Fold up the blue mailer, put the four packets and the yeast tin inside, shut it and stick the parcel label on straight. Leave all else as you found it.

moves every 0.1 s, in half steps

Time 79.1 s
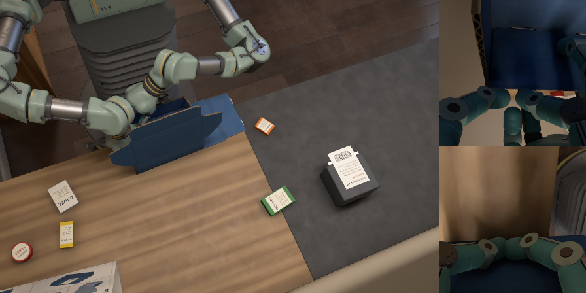C566 R454790367499600504512496599005t500488642i505496638m489506642e386716372 L449774380437567459575537446007t500511646i510494646m490494646e541760437

L498528501
L497532503
L497532503502500499500t500504502
L496532505t500506503i503502501
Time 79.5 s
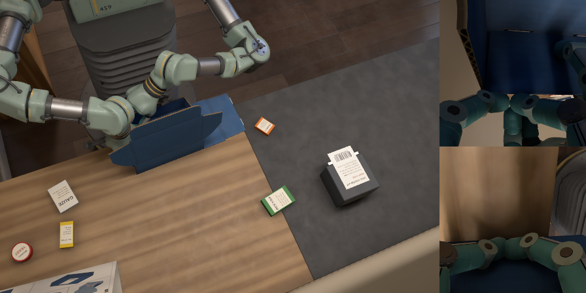C566 R454790368499600504512496599005t500488642i505495638m489506642e386716372 L449775380437565458575536445003t500506643i507492645m490494646e542762438

Lt500509505
Lt500511506i505503502
L496518507t500512506
L494506507t500514506i506504502
L494490507t500515507i507504502
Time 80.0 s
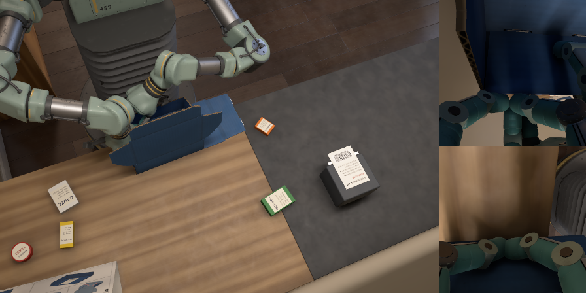C566 R454790368499600504512496599005t500488642i505496638m489506642e386716372 L449775380438566458575536445003t500506643i507492646m490494646e542762438

L498472508t500516507i508504502
L517444515t500515506
L533422522t500512505i506501502
L533428524t500502501i499499500
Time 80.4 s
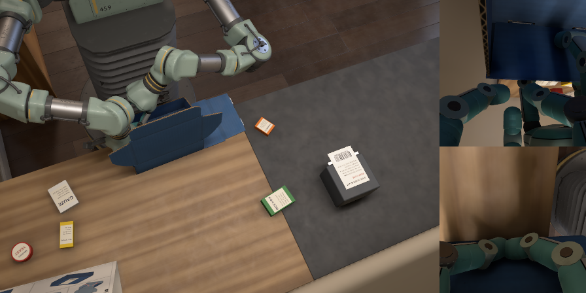C566 R454790367499600504512496599005t500488642i505496638m489506642e386716372 L451770381438567459576537446016t500522650i514496648m490494646e543758437

Lt500493497i497498499
L508478510t500490496i496498499
hold
hold
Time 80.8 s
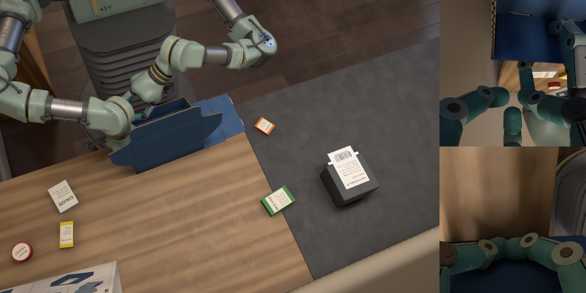C566 R454790368499600504512496599005t500488642i505496638m489506642e386716372 L453764383438567459575537446009t500513647i511494647m490494646e545754438

hold
L486524490
L474546482
L472560482
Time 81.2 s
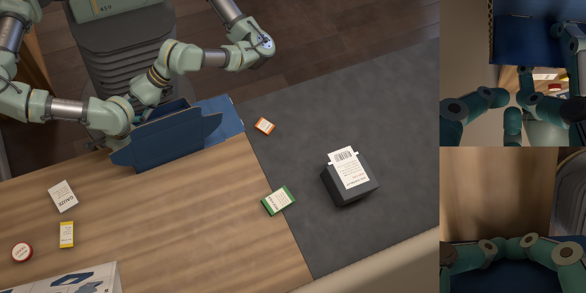C566 R454790368499600504512496599005t500488642i505496638m489506642e386716372 L452768382438567459575537446008t500512647i511494647m490494646e544756438

L480554488
L491544495
L496536499
L498532501
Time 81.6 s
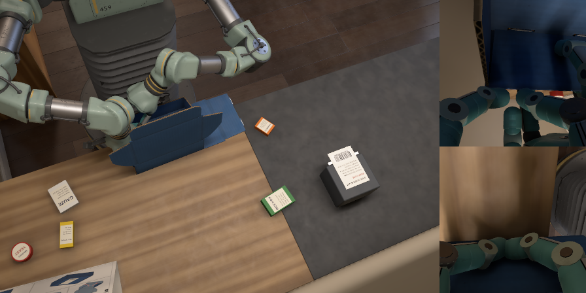C566 R453790368499600504512496599005t500488642i505496638m489506642e386716372 L450774381438567459575537446008t500512647i510494647m490494646e542761438

L499530502
L499530502
L498532501
Ri475493480 Lt500504502i506502502
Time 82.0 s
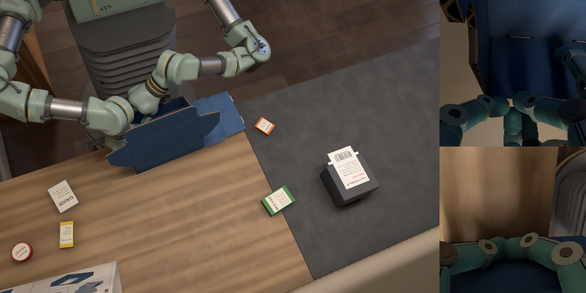C566 R453790367499600504512496599005t500487642i505495638m489505642e386716372 L450776381437566458575537445005t500508645i503489644m489494646e542763439

Li508503502
Lt500506503i511505503
Ri475493481m526482480 Lt500507504i513506504
Lt500508504i514506505
Rm525482480 Lt500509504i516507505
Rt500521487 L496516501t500503503i510509504m503502500
Ri476494481 L498504501505506497500t500500502i506508503m504502500
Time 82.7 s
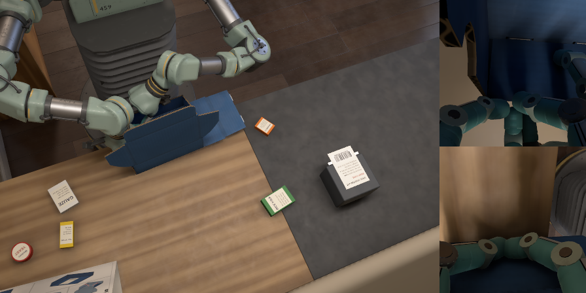C566 R453790368499600504512496599005t500487642i505495639m489505642e386716372 L450777381437566458575537445005t500508644i502489644m489494647e542764440

Rm525483481 L498490501505508497500i505508503
Ri476495482m523482483 L496478501502508499500t500498502i504508503m506502500
Rt500520487i476494482m524483481 L494470500t500497501i503507502
L492470500t500495497i497506497m509504495
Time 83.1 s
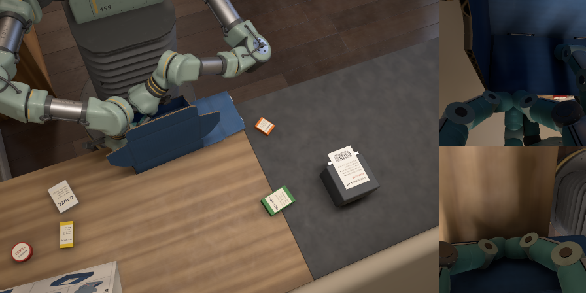C566 R453790368499600504512496599005t500487642i505495639m489506642e386716372 L450774381436567461574537443000t500507648i505495647m492496648e542762439

Rt500520488 L494478500500502500500t500481488i479514483m525513481
Lt500471478i467521467m536520465
Lt500468475i465522462m539521460
Lt500469476i466522463m538520461
Rm524483481
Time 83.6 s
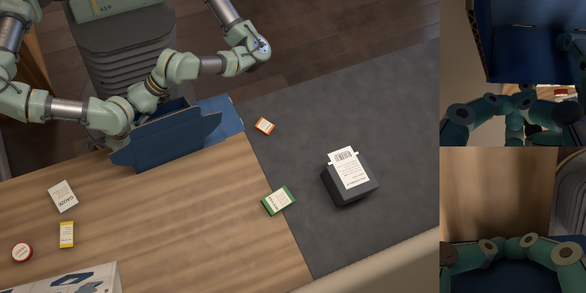C566 R453790368499600504512496599005t500488642i505495639m489506642e386716372 L450772381436567462573537443000t500505645i502495645m493498646e542760437

Rm524483482 Lt500470477
Rt500519488i477494483 Lt500472479i469521468m536519465
Lt500478484i474517476m531515474
L496506501t500484489i481513484m524511482
L494512500t500490493i488509491m517506489
L494518500t500496498i496505497m508502496
L496520501t500499499i500502499m504500498
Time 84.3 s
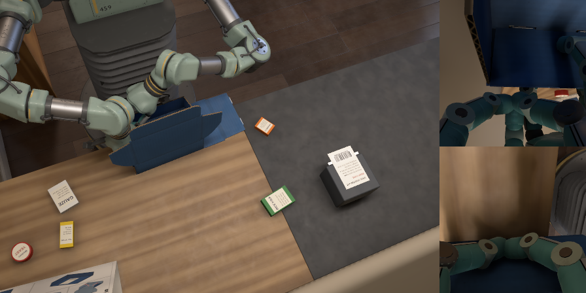C566 R453790368499600504512496599005t500487642i505495639m489506642e386716372 L449774381436567462573537443000t500506646i504495645m492498647e542761438

L498520501
L498520501
L498522501t500488492i485511488m518509487
L498522501t500478483i473518473m531517471
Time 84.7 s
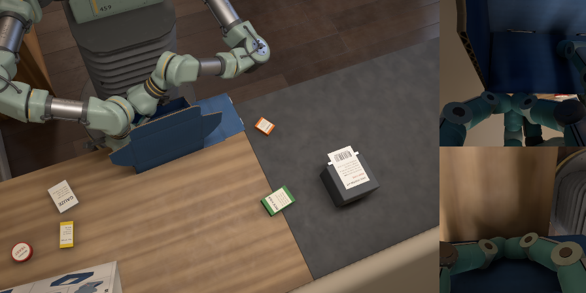C566 R453790368499600504512496599005t500487642i505495639m489505642e386716372 L449775380436566461573537442000t500505644i504494645m492496647e542762438

L497522503t500473478i467522463m536520461
Lt500475480i469521465m535519463
Lt500477480i470521466m534518463
Lt500482486i475518475m530515472
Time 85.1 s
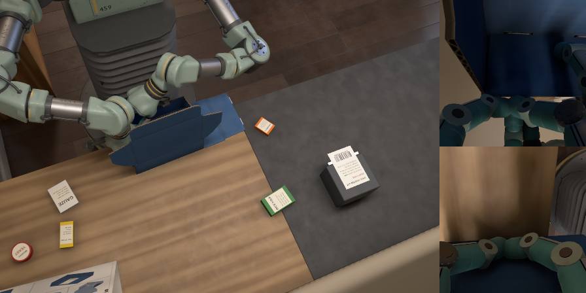C566 R453790368499600504512496599005t500487642i505495639m489506642e386716372 L449776380436566460573536442000t500502641i502493643m493497645e542763438

Lt500511504i509499504m497496502
Lt500511504i508500504
Lt500511504i508500504
Lt500511504m499498501
Li504501502m501500501
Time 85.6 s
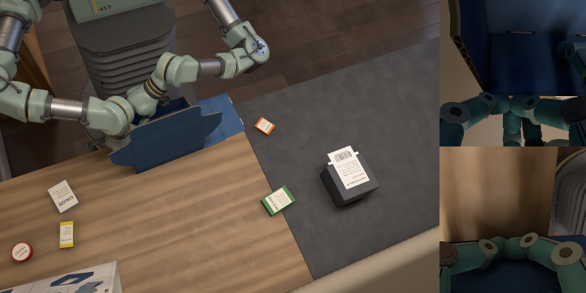C566 R453790368499600504512496599005t500487642i505495639m489506642e386716372 L449776380436566461573537442002t500506641i505492645m490493648e541763438

L501522504t500509505i503502502m502501500
L501526502t500508503i500504498m506503496
L503530503t500496497i485513486m521513483
L503534503t500485489i473520471m532519468
L505534504t500483489i471521468m534519465
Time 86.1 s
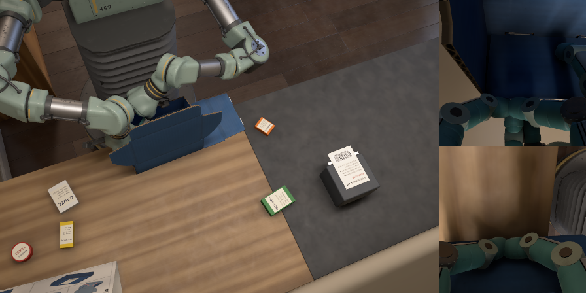C566 R453790368499600504512496599005t500487642i505495639m489506642e386716372 L449777380435565460573537442000t500503638i502493642m493497644e541763439

L505534505i472521470
Li472521471m534518467
hold
Li472522471m534519467
Lt500485491i472523470m535520466
hold
Li472523470
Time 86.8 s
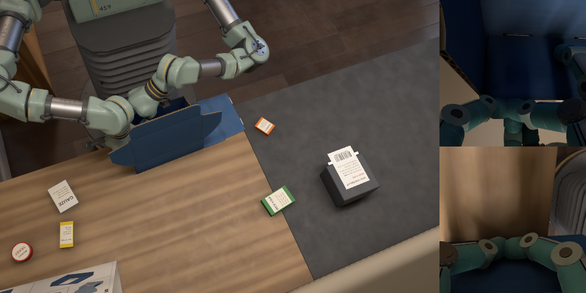C566 R453789368499600504512496599006t500487642i505496639m488506642e386716372 L449777380435565460573536442000t500500638i501492643m493496645e542764439

Rt500517490i479496486m521484485
Rt500513493i484498491m516487490 L500532506
Rt500510495i488500494m512489493
Rt500507497i490502496m510490495
Rt500506498i492503498m508492496
Rt500505498i493503499m507493497
Rt500504498i494504499m505493497
Rm505494498
